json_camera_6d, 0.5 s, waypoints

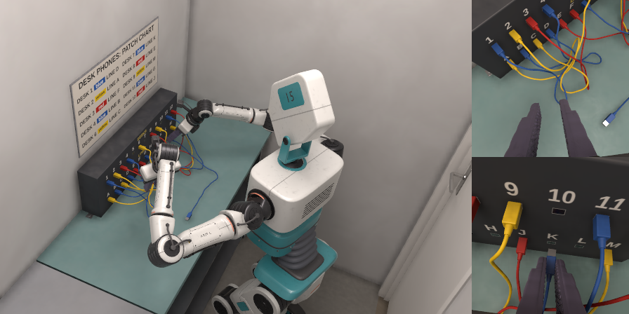R -284 -84 2156, -62 43 66, 38 -58 72, 13. L -297 102 1738, -33 43 84, 82 -31 49, 28. Camera 1472, 12 -74 -66
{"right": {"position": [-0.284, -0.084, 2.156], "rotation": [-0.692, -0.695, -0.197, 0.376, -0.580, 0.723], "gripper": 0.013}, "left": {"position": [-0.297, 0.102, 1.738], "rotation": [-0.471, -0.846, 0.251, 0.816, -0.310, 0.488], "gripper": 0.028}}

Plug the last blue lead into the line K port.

{"right": {"position": [-0.294, -0.078, 2.165], "rotation": [-0.690, -0.694, -0.205, 0.371, -0.582, 0.724], "gripper": 0.000}, "left": {"position": [-0.296, 0.102, 1.738], "rotation": [-0.471, -0.846, 0.251, 0.817, -0.310, 0.487], "gripper": 0.028}}
